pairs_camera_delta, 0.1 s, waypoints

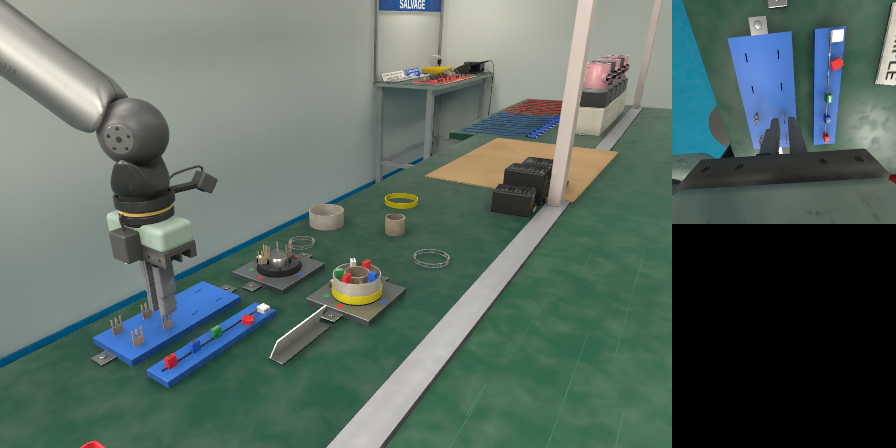R -228 103 649, 1 93 37, 82 21 -54, 12. Base. Camera 386, -1 -93 -37

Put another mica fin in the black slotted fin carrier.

position x=+1 y=+8 z=+3 rotation rx=-0.1 ry=+0.9 rz=+0.2 | base forward=+0 left=+0 turn_left=+0.0
